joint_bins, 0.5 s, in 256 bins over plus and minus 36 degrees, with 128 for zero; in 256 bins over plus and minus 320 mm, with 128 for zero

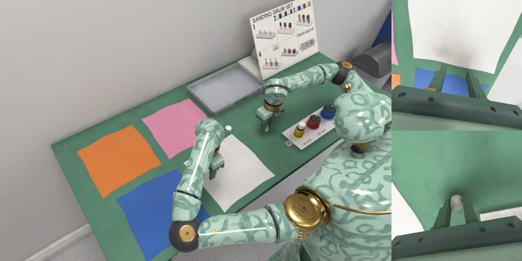R joints 119 19 -90 100 -117 110 -134, 517 -34 30, 0 1 -100, 0 -100 -1, 25. L joints 111 69 -70 122 154 -137 17, 459 315 82, 0 -1 -100, -100 0 0, 42. Torso joints 130. Base. Camera 27 675 958, 53 -38 -76, -58 -82 0

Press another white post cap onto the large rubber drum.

159 153 135 139 148 152 113 35 128 128 128 128 128 128 128 97 128 128 128 128
